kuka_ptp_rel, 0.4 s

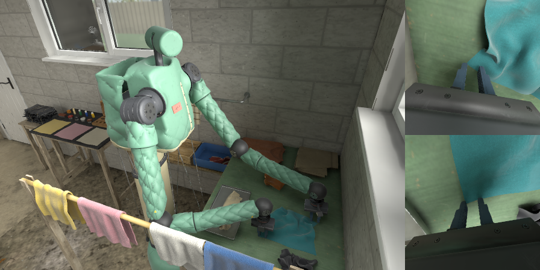R joints 11 19 -28 98 21 -96 -61, 665 -172 825, 5 0 -100, 100 0 5, 24. L joints 35 -2 -25 57 9 -84 -68, 909 23 828, 11 1 -99, -99 0 -11, 23. Torso joints 944. Base. Camera 765 -1029 1974, -37 76 -53, 92 40 -6

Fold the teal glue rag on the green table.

R: PTP_REL {A1 0.31, A2 -0.28, A3 0.51, A4 1.94, A5 -0.35, A6 -2.20, A7 0.18}
R: GRIP(46.6)
L: PTP_REL {A1 -3.63, A2 1.53, A3 0.75, A4 10.25, A5 -0.57, A6 -5.53, A7 0.32}
L: GRIP(46.5)
